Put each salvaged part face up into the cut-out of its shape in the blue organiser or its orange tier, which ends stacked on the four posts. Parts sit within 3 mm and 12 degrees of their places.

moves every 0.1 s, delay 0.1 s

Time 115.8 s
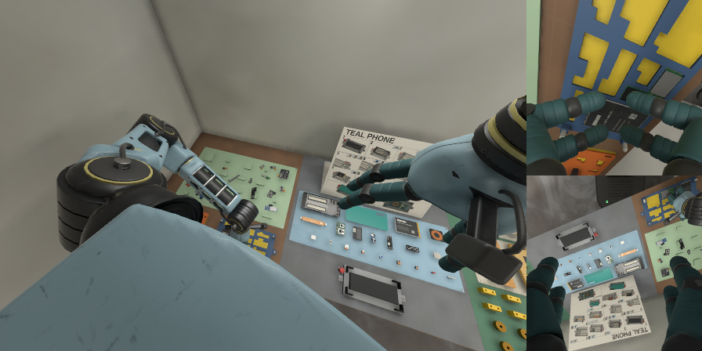C557 R540557271500600500420500560112t519434631i519566631m481566631r481434631e600516226 L472671296482598495517498401016t519518608i519485607m481487607r481513607e425577330

L517488564501442500500t500499501
L517490563501442500500
L517492561501444500500
L516493557502447500500
L514495550502454500500
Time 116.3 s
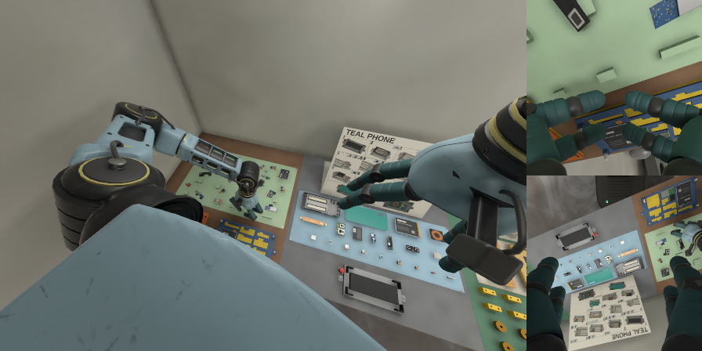C557 R540557271500600500420500560112t519434631i519566631m481566631r481434631e600516226 L479667320490598485581499441016t519516609i519484609m481484609r481516609e421570331

L511496541501461500500
L508499530501471500500
L505502520501481500500
L503502510501489500500
hold
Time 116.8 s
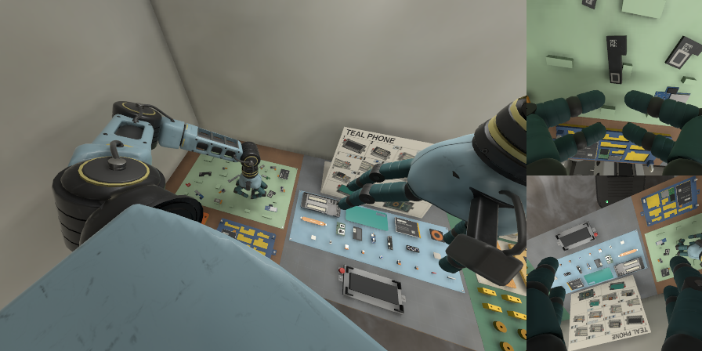C557 R540557271500600500420500560112t519434631i519566631m481566631r481434631e600516226 L483666336498598482599500488016t519516609i519484609m481484609r481516609e422570331

L501500501
hold
L500500499
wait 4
L500499498
hold
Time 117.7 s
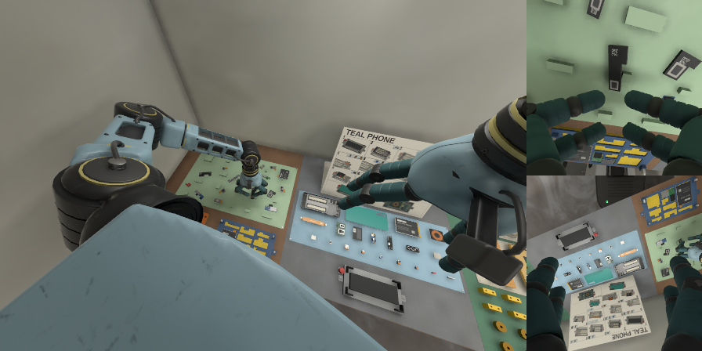C557 R540557271500600500420500560112t519434631i519566631m481566631r481434631e600516226 L484667337499599483600500492016t519516609i519484609m481484609r481516609e422570332

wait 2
L499504499499500496500
L499510500498500491500
L498517500495500485500
L498521501494500480500
L498522500495500481500
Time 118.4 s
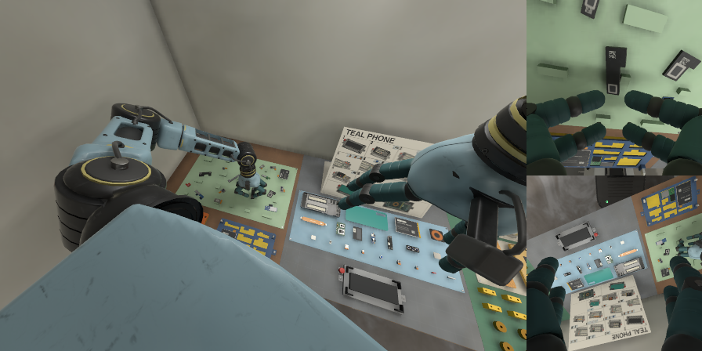C557 R540557271500600500420500560112t519434631i519566631m481566631r481434631e600516226 L483670337508598479599491492016t519516609i519484609m481484609r481516609e420571331

L499521501497499484500
L500516500498499490500
L501512499t500495500i500505500m500505500r500495500
L502507498
L501504498t500495500i500505500m500505500r500495500
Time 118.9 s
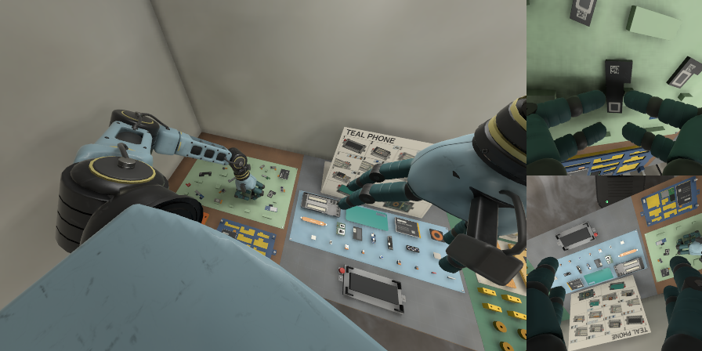C557 R540557271500600500420500560112t519434631i519566631m481566631r481434631e601516226 L484677337524594475596474494012t519514609i519486609m481486609r481514609e419573328

Lt500495500i500505500m500505500r500495500
L500501498t500499500i500505500m500505500r500495500
Li500501500m500505500r500495500
Li500500499m500505500r500495500
L501501498500500500500t500498499i500503498m500501499r500499499
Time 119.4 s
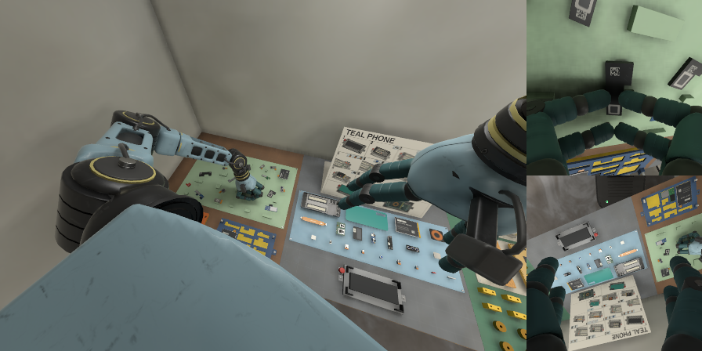C557 R540557271500600500420500560112t519434631i519566631m481566631r481434631e601516226 L484678337524594475596473494006t519511609i519489610m481493609r481508609e419574329

Lt500496498i500506497m500503497r500497497
Lt500494497i500508495m500505494r500495494
hold
L500499498i500509494m500505496
L500496498
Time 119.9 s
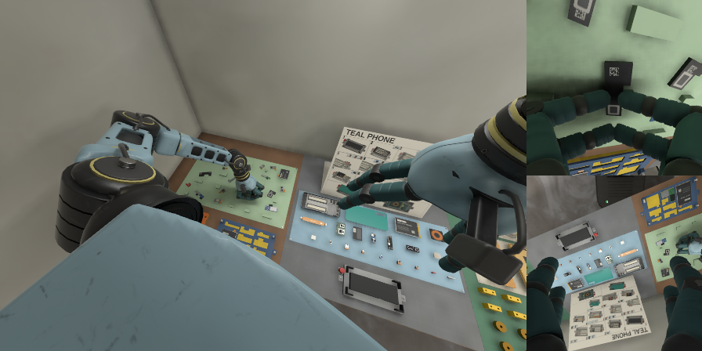C557 R540557271500600500420500560112t519434631i519566631m481566631r481434631e601516226 L484678337524594476596473494006t519511609i519489610m481494607r481506607e419574329

L500492498
L500487499
L500488499
hold
hold
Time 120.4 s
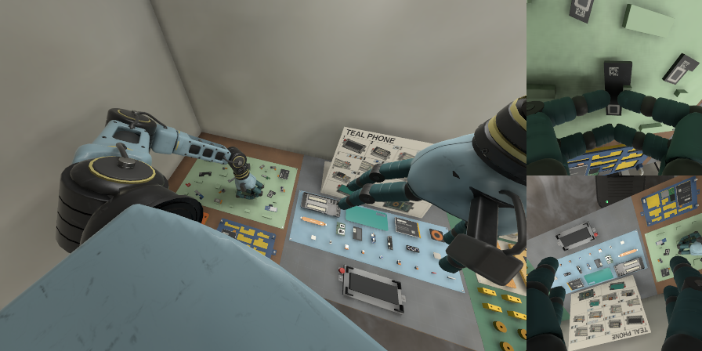C557 R540557271500600500420500560112t519434631i519566631m481566631r481434631e600516226 L484675337524594475596473494006t519511609i519489610m481494607r481506607e418572328

hold
hold
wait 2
L500497493500495501500
L500494486501490502500
L499493474501480504500
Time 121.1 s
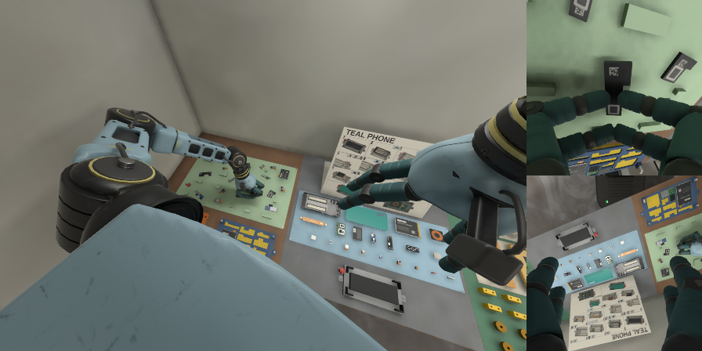C557 R540557271500600500420500560112t519434631i519566631m481566631r481434631e600516226 L484674337524594475596474494006t519511609i519489610m481494607r481506607e417572328

L498493463501471506500
L498494450500461509500
L498495441499453510500
L499496436497448511500e495506493
L499498434496445511500e499512494
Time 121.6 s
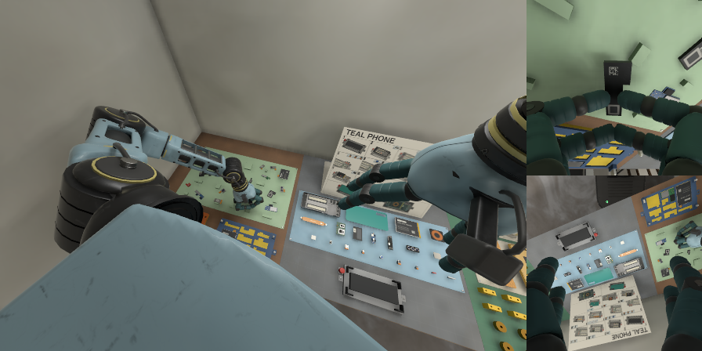C557 R540557271500600500420500560112t519434631i519566631m481566631r481434631e601516226 L483672323523596485593482531005t519510609i519489610m481494607r481506607e412570326

L500501436495446510500
L499503440494449509500
L499504448494455507500
L499504456494462506500
L499505467495472504500
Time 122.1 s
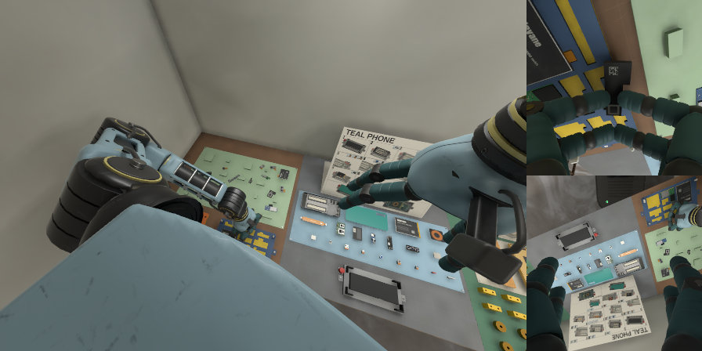C557 R540557271500600500420500560112t519434631i519566631m481566631r481434631e600516226 L482673300517598493554497584005t519510609i519489610m481494607r481506607e412576323

L499506477496482503500
L500505487498490501500
hold
hold
hold
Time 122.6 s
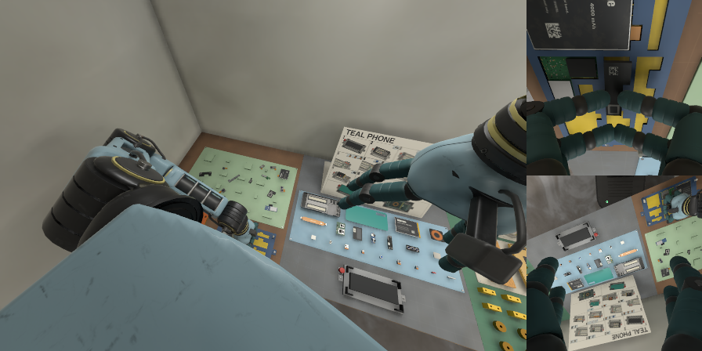C557 R541557271500600500420500560112t519434631i519566631m481566631r481434631e600516226 L482675292515599493530502595005t519510609i519489610m481494607r481506607e413581321

hold
L500503499500500502500
L501507499500500503500
L501509499
L501509499
L500507498
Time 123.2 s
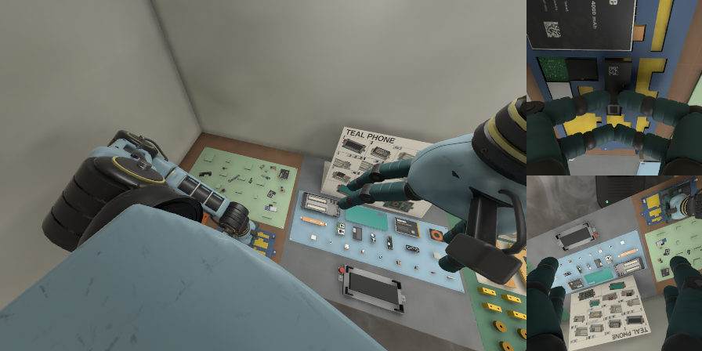C557 R541557271500600500420500560112t519434631i519566631m481566631r481434631e601516226 L482676291513599493530503595005t519510609i519489610m481494607r481506607e415583321

L500505499
L499503499
hold
hold
L500500499
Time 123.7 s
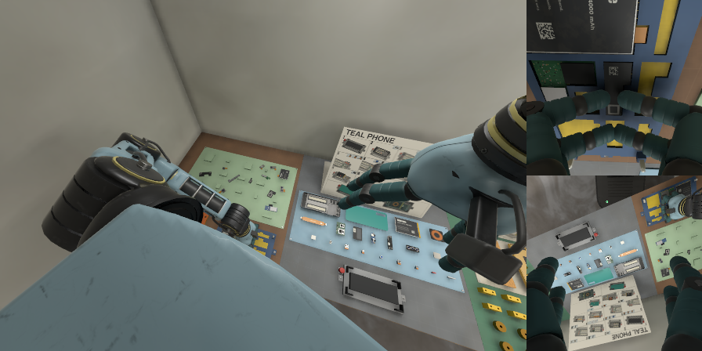C557 R540557271500600500420500560112t519434631i519566631m481566631r481434631e600516226 L482679291513599493530503595005t519510609i519489610m481494607r481506607e415584320

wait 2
Lt500497498i500505497m500502498r500498498
L500499499t500500499i500500501m500501500r500500499
Lt500502500i500498500m500498500r500502500
Lt500505500i500495500m500496500r500504500
Li500494500m500495500r500504500
Li500497500m500494500r500505500
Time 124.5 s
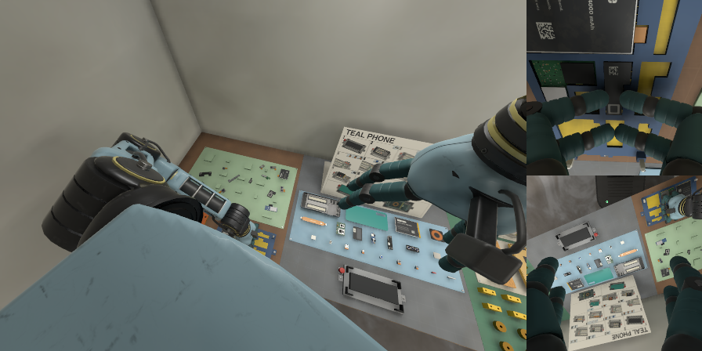C557 R540557271500600500420500560112t519434631i519566631m481566631r481434631e600516226 L482678291513599493530503595011t519513609i519486610m481492607r481509607e415584320

Li500499499m500495501r500505501
Lm500496501
L500499499
L500496499
L501492500t500503500i500497500m500495501r500504501
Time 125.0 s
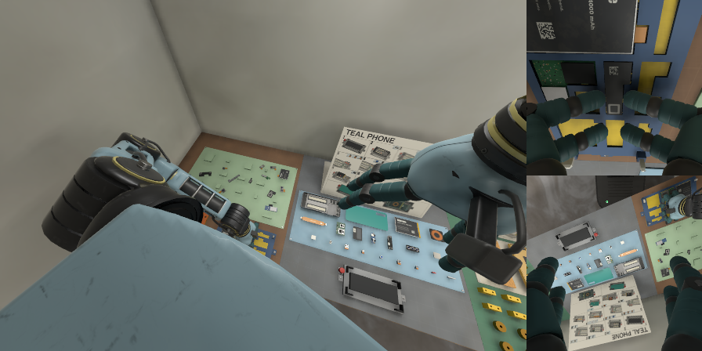C557 R540557271500600500420500560112t519434631i519566631m481566631r481434631e600516226 L482678291513599493530503595015t519515609i519484609m481486608r481514608e415584320

L504487505500504500500r500504501
L509484513500510500500r500504501
L519484527500521500500
L529485541500531499500
L539486554500540499500e530493523
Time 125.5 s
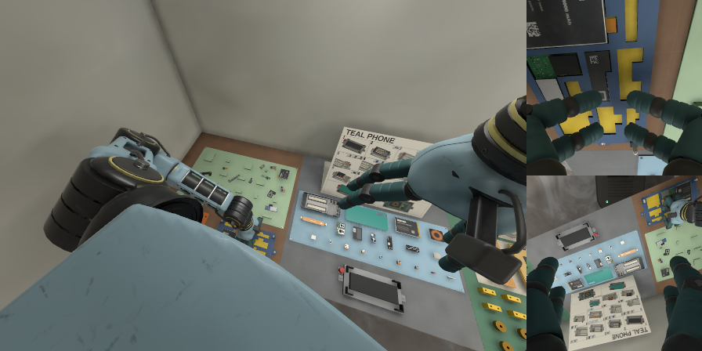C557 R541557271500600500420500560112t519434631i519566631m481566631r481434631e601516226 L485674296512599491541503591021t519518609i519482609m481482609r481518609e416582322

L544486563500546498500e537492525
L548486568500550498500
L549487570500552498500
L548490568500551498500
L546492564500549497500
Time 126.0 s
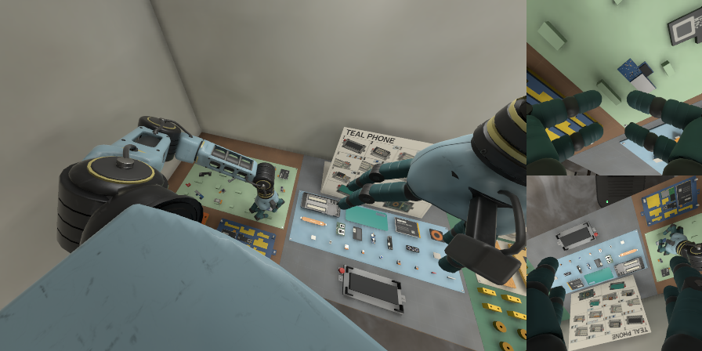C557 R540557271500600500420500560112t519434631i519566631m481566631r481434631e600516226 L502669320506599485587503550021t519518609i519481609m481482609r481518609e429579331

L540494556500543497500
L533496546500536498500
L524499533500526499500
L516502522501517499500
L509502512501510499500
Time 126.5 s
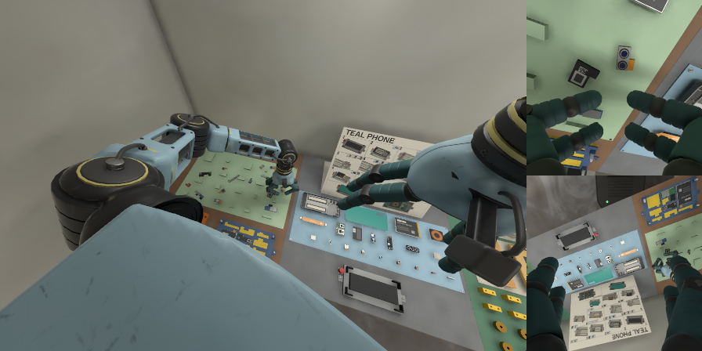C557 R540557271500600500420500560112t519434631i519566631m481566631r481434631e600516226 L516668340499598482600501502021t519518609i519481609m481482609r481518609e447580334

hold
hold
hold
hold
hold
L500508498
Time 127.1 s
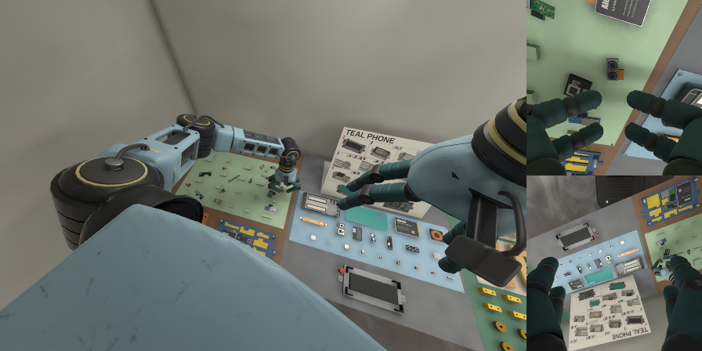C557 R540557271500600500420500560112t519434631i519566631m481566631r481434631e600516226 L517669342499598483600500495021t519518609i519481609m481482609r481518609e451580334

L500516497
L500524496
L500526496
L500523496
L500518496t500495500i500505500m500505500r500495500
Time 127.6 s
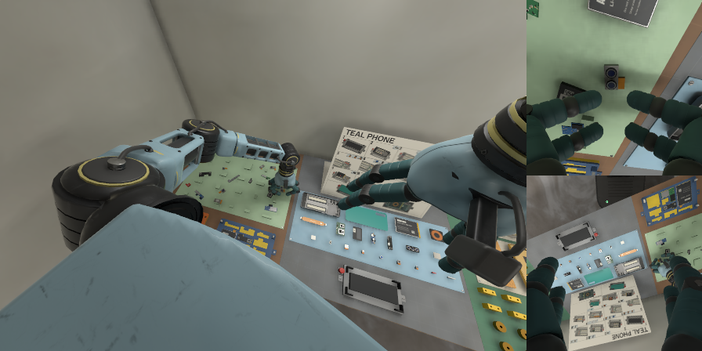C557 R540557271500600500420500560112t519434631i519566631m481566631r481434631e600516226 L518676341499598482600500495021t519518609i519481609m481482609r481518609e454583332

L499512497
Lt500495500i500505500m500505500r500495500
Lt500495500i500505500m500505500r500495500
Li500503500m500505500r500495500
Lt500500499i500500499m500505500r500495500
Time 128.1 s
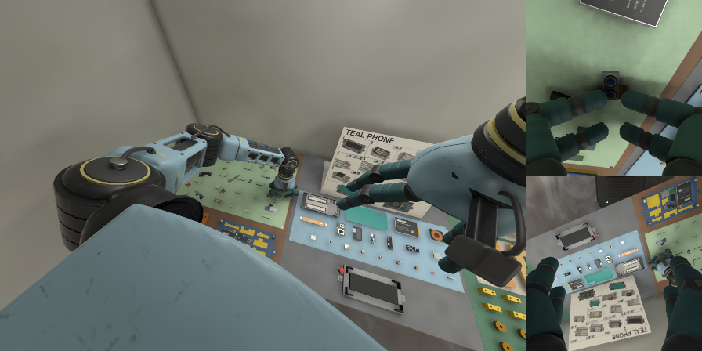C557 R540557271500600500420500560112t519434631i519566631m481566631r481434631e600516226 L518679341499599483600500495011t519513610i519486609m481487609r481513609e455585331

Li500500499m500505500r500495500
Lm500505500r500495500
L500500499m500505500r500495500
Lt500498499i500502499m500501498r500499498
Lt500496498i500505497m500503496r500497496
L500498499t500494497i500507496m500505494r500495494
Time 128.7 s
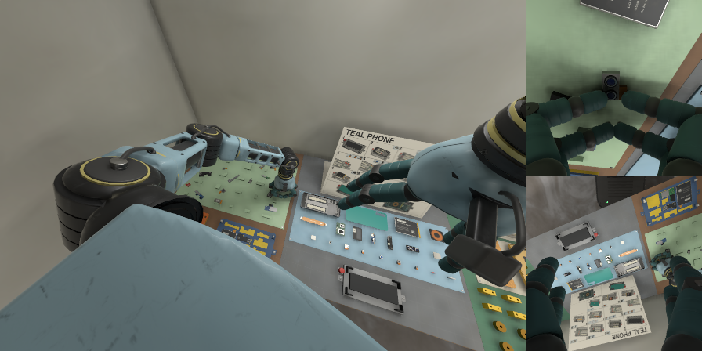C557 R540557271500600500420500560112t519434631i519566631m481566631r481434631e600516226 L518680341499599483600500495011t519514609i519487608m481493609r481507609e455585331

L500495499t500495497
L499491499
L499487499m500504497
L499489499
hold
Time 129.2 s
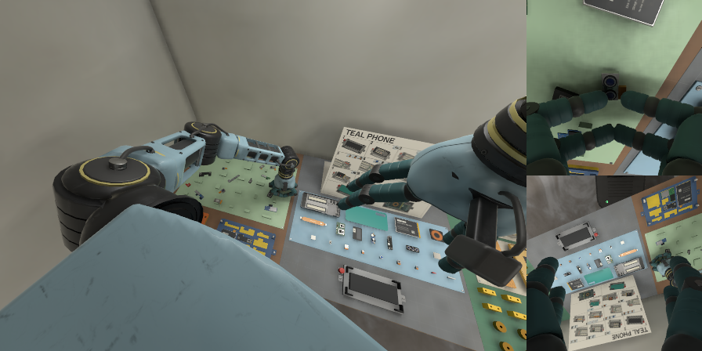C557 R540557271500600500420500560112t519434631i519566631m481566631r481434631e600516226 L517677341499599483600500496010t519513609i519486608m481494607r481506607e454585332

hold
hold
hold
L496496492500495500500
L491493483500490500500
L482492468500480500500
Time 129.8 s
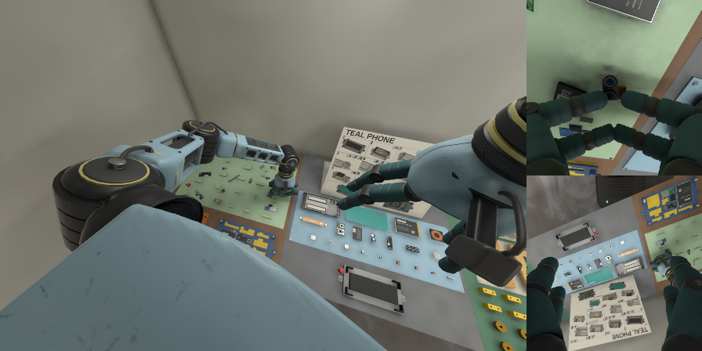C557 R540557271500600500420500560112t519434631i519566631m481566631r481434631e600516226 L517676340499599483600500497010t519513609i519486608m481494607r481506607e453584332

L474492454500471500500
L466493440500462500500
L460494429500455500500
L457496421499450500500
L455497418499448500500
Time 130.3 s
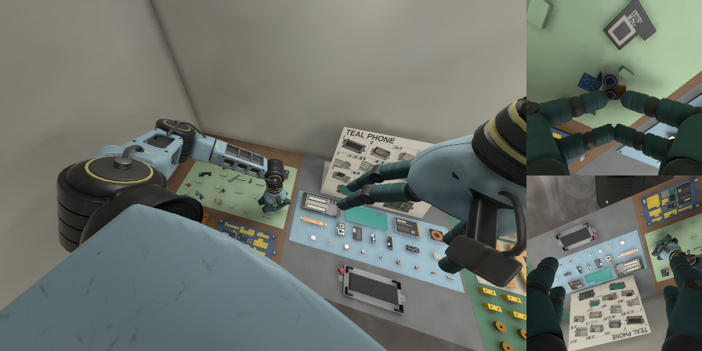C557 R540557271500600500420500560112t519434631i519566631m481566631r481434631e600516226 L506673321506599486592500539010t519513609i519487608m481494607r481506607e438582332

L456499419499448499500
L458501422499450499500e462507477
L464502431499456499500
L470503441499463499500t500496498i500506497m500505497r500495497
L478504457499473500500i500503499
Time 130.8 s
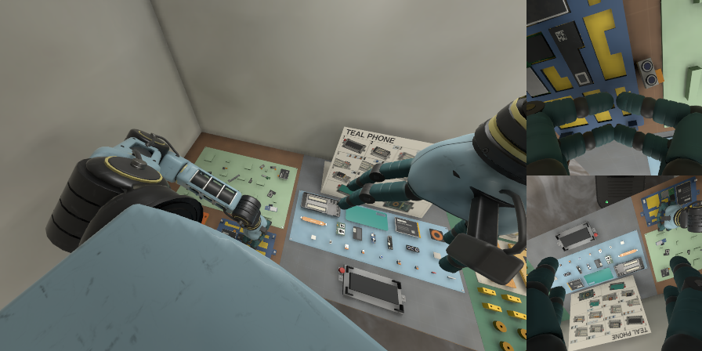C557 R540557271500600500420500560112t519434631i519566631m481566631r481434631e601516226 L490673293515599493549499587000t519509606i519492605m481494607r481506607e420584324

L486504472500482500500t500498503i500501504m500502502r500498502
L493503485t500498503i500501504
L497502493500496500500t500497503i500502504
Lt500500501i500500501m500501499r500498499
Lt500499498i500502498m500504497r500496497
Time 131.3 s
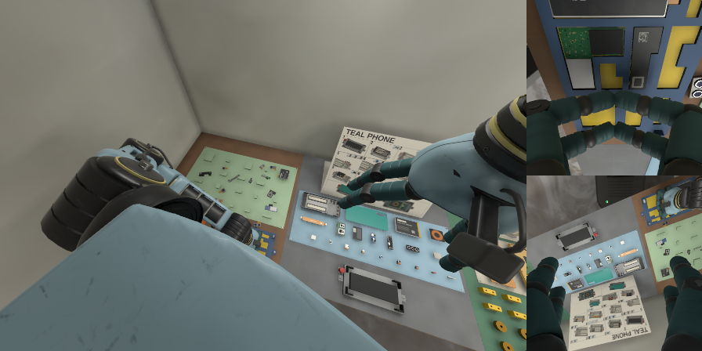C557 R541557271500600500420500560112t519434631i519566631m481566631r481434631e600516226 L486675284516599495531499595000t519507610i519494609m481494610r481506610e416587319

Lt500498498i500503498m500505497r500495497
L500499500500502500500i500502499m500504498r500496498
L500497502500506500500t500504500i500496500m500498499r500502499
L501495505500513500500t500511501i500488501m500488500r500512500
L502492510500522499500t500513500i500485500m500484499r500516499
L503490514500531499500t500512500i500487500
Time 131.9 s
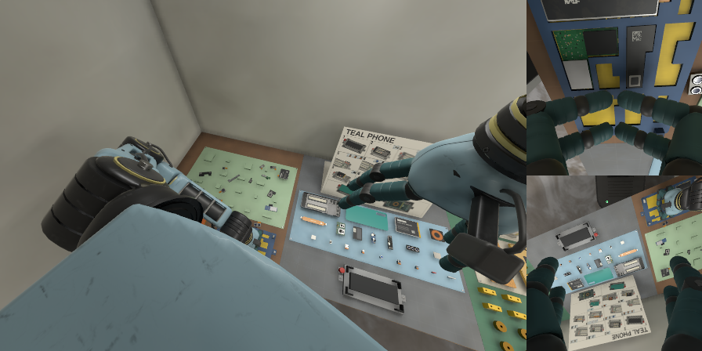C557 R540557271500600500420500560112t519434631i519566631m481566631r481434631e600516226 L486674285516599494538500593008t519513609i519488609m481489609r481511610e416586320

L504488519499541499500
L504487522499548499500
L505488524499553499500
L505490525499554500500
L505492524499553500500e518488517
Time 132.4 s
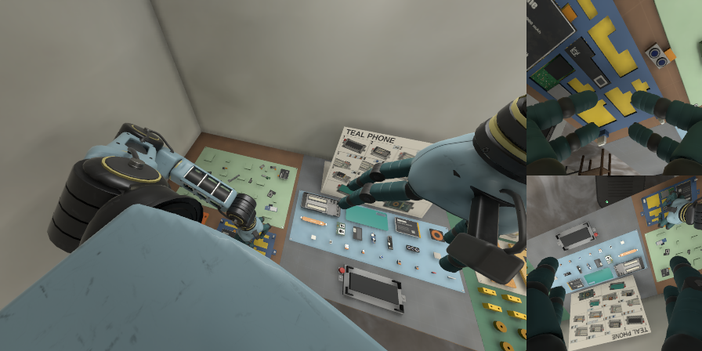C557 R540557271500600500420500560112t519434631i519566631m481566631r481434631e600516226 L487670292511598485582500558028t519522609i519478609m481478609r481522609e418580325

L505494522498549500500
L505496519498542500500
L504498515499534500500
L503501510499525500500
L502502506500517500500
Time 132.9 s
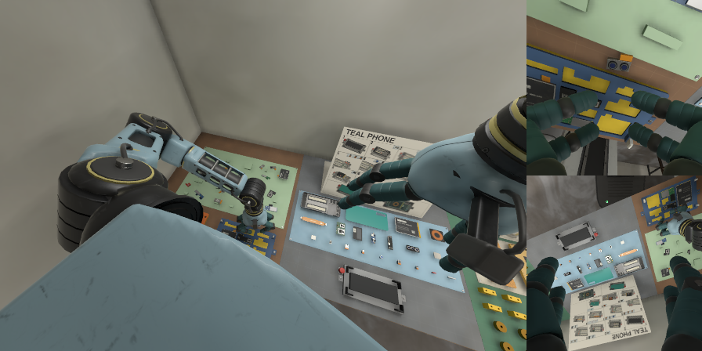C557 R540557271500600500420500560112t519434631i519566631m481566631r481434631e600516226 L489668300500598480600500503028t519522609i519478609m481478609r481522609e424577330

L501502503
L500501501
hold
hold
hold
L499508499500500499500
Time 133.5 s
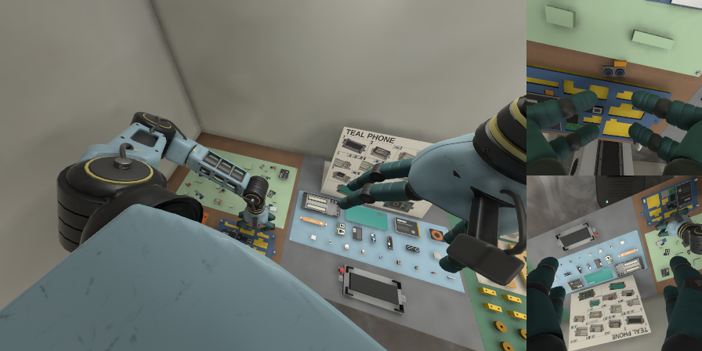C557 R540557271500600500420500560112t519434631i519566631m481566631r481434631e600516226 L489669302498598480600500491028t519522609i519478609m481478609r481522609e426577331

L499515499
L499523499501500498500
L499526499501500498500
L499523499501499498500
L499518498t500495500i500505500m500505500r500495500
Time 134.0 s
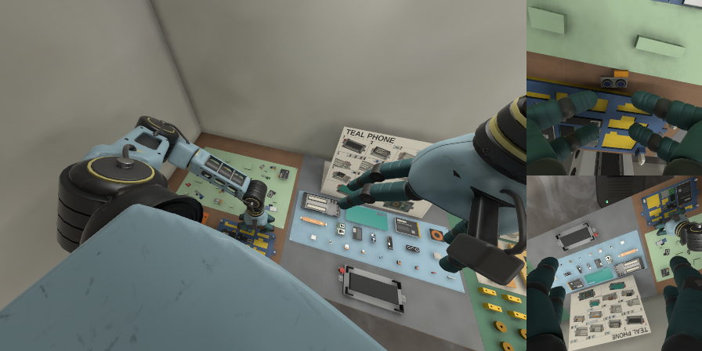C557 R540557271500600500420500560112t519434631i519566631m481566631r481434631e600516226 L489675302499598480600499491028t519522609i519478609m481478609r481522609e427579330

L500511498
Lt500495500r500495500
Lt500495500i500505500m500505500r500495500
Lt500495500i500505500m500505500r500495500
Lt500501500i500500501m500505500r500495500
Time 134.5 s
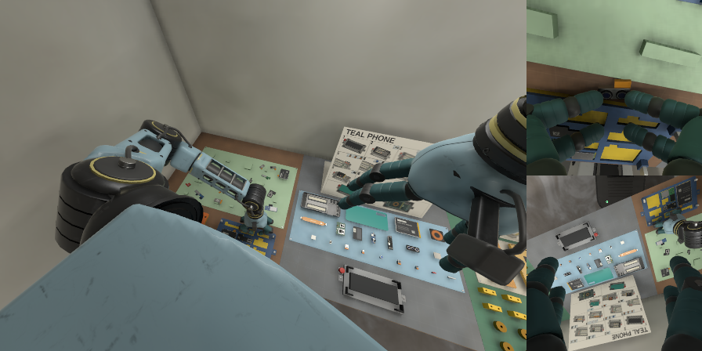C557 R540557271500600500420500560112t519434631i519566631m481566631r481434631e600516226 L489679301500598480600498492017t519516609i519483609m481483609r481516609e428582329

Lt500501499i500499500m500505500r500495500
Lt500501499m500505500r500495500
Lm500505500r500495500
Lm500505500r500495500
L500500499m500505500r500495500
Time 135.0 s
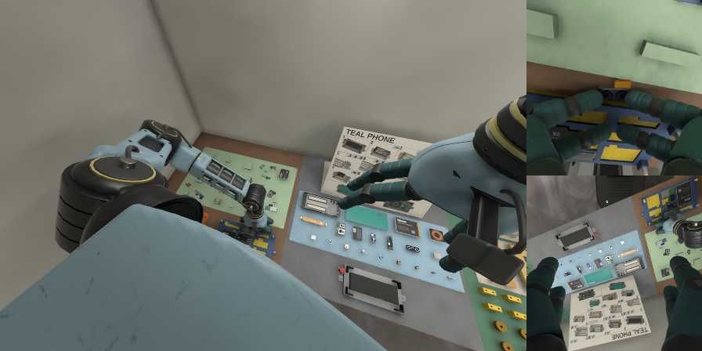C557 R540557271500600500420500560112t519434631i519566631m481566631r481434631e600516226 L489679302501598480600498492018t519517609i519482609m481490609r481509609e428582329

Lm500505500r500495500
Lt500499500i500503499m500501499r500499499
Lt500497498i500505497m500502497r500498497
Lt500498499i500504498m500501497
L500498499t500497499m500502498
L500495499
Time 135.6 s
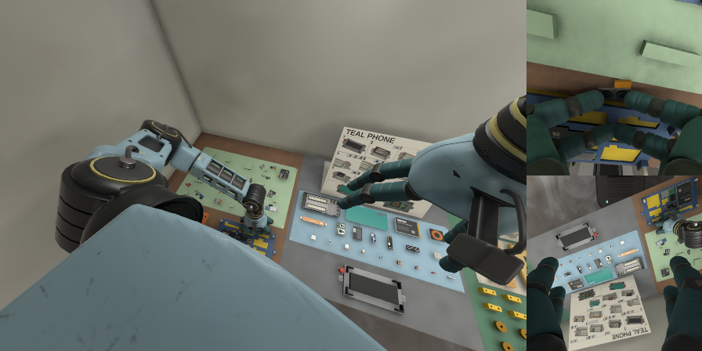C557 R540557271500600500420500560112t519434631i519566631m481566631r481434631e600516226 L489679302501598480600498492017t519516609i519483609m481493608r481506608e428582329

L500491499r500498499
L500488499i500504498
L500489498
hold
hold
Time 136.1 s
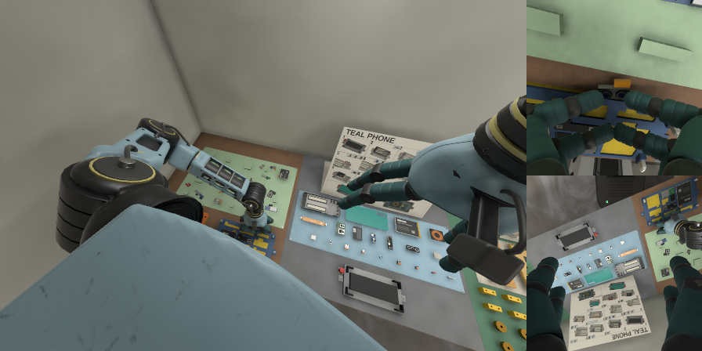C557 R540557271500600500420500560112t519434631i519566631m481566631r481434631e600516226 L489676302501598480600498492017t519516609i519483609m481493608r481506608e427580329

hold
hold
L496495494499502500500
L492491486498504500500
L484488471495508500500
L478489457493511501500
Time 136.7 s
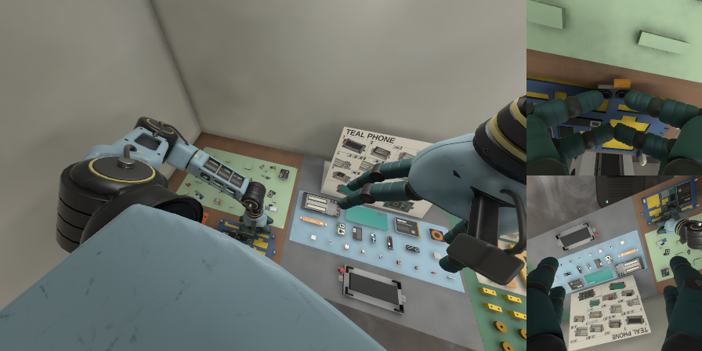C557 R540557271500600500420500560112t519434631i519566631m481566631r481434631e600516226 L488675300500598480600498491017t519516609i519483609m481493608r481506608e426580329

L474493449491513501500
L474498449491514502500e497503497
L479503459492511501500
L485505471494508501500
L491505483
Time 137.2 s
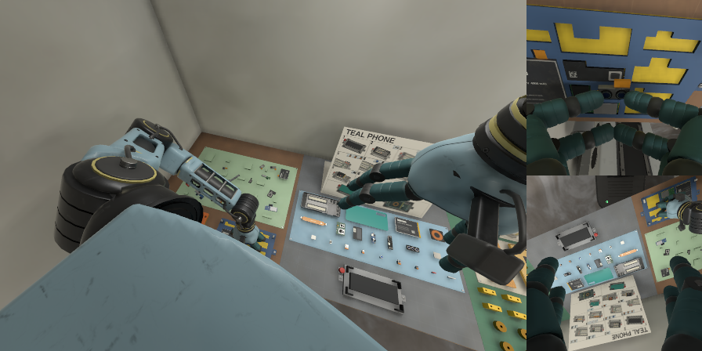C557 R540557271500600500420500560112t519434631i519566631m481566631r481434631e601516226 L479673284495595471597497476017t519516609i519483609m481493608r481506608e423580328

hold
hold
hold
hold
hold
hold
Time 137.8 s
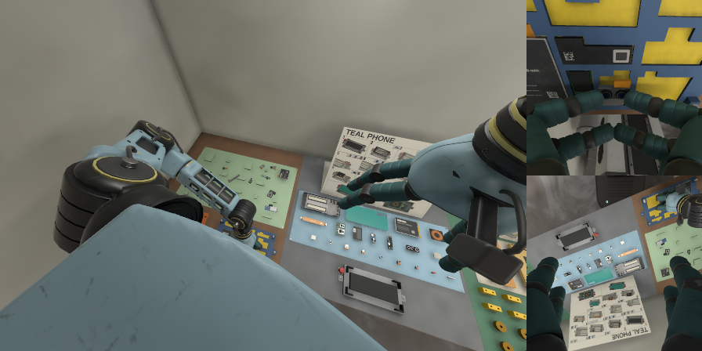C557 R540557271500600500420500560112t519434631i519566631m481566631r481434631e600516226 L477674279493594468596497472017t519516609i519483609m481493608r481506608e423581327

hold
L501500500
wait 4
L500503499501500500500
L500507498
L500509498
L500508498
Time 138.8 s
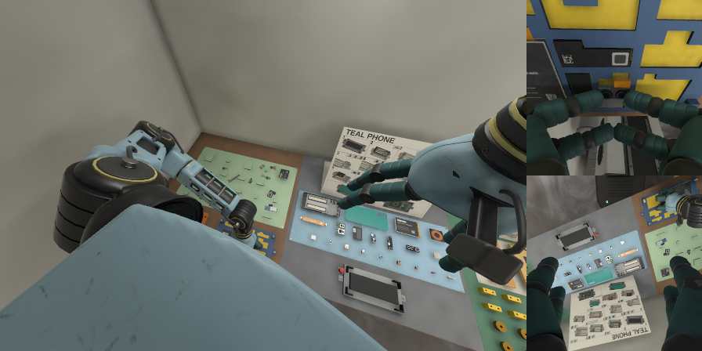C557 R540557271500600500420500560112t519434631i519566631m481566631r481434631e600516226 L477675280493595468596497472017t519516609i519483609m481493608r481506608e424581327

L500506498
L499505499
hold
hold
L500501499
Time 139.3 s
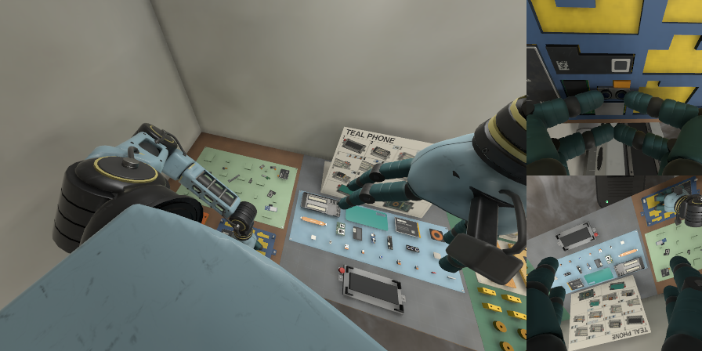C557 R540557271500600500420500560112t519434631i519566631m481566631r481434631e600516226 L477677280493595468596497472017t519516609i519483609m481493608r481506608e425583327

Lt500497498i500503499
Li500504499
Li500505498m500503498r500497498
Li500504498
L500500499t500499499i500501499m500501499r500499499
Lt500501500i500499500m500499500r500501500
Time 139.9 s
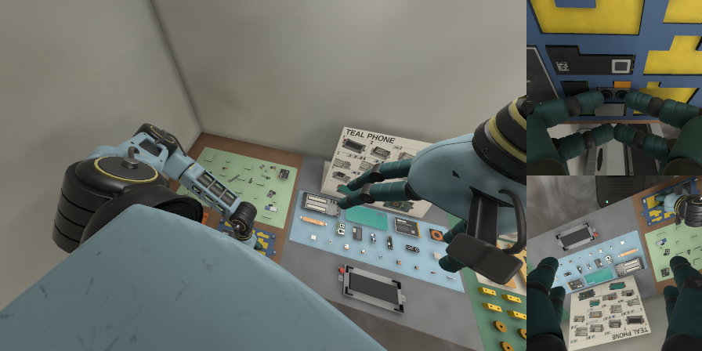C557 R540557271500600500420500560112t519434631i519566631m481566631r481434631e600516226 L477678280493595469596497472017t519516609i519483609m481493608r481506608e425583327

Lt500504500i500496500m500496500r500504500
Lt500506500i500494500m500494500r500506500
Lt500508500i500491501m500487500r500513500
Lt500507501i500491502m500489501r500512501
Lt500502500i500492502
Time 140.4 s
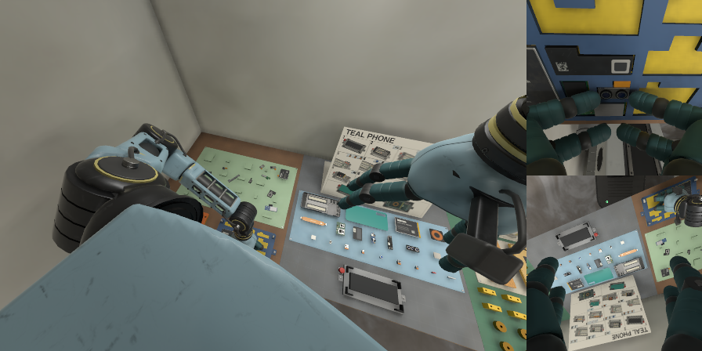C557 R540557271500600500420500560112t519434631i519566631m481566631r481434631e600516226 L477677280493595468596497472026t519521609i519479608m481488608r481512608e425583327

Lt500498500m500496501
L499499499i500497501
L499496499t500497500
L500492500500501500500
L503487505501506500500i500500501
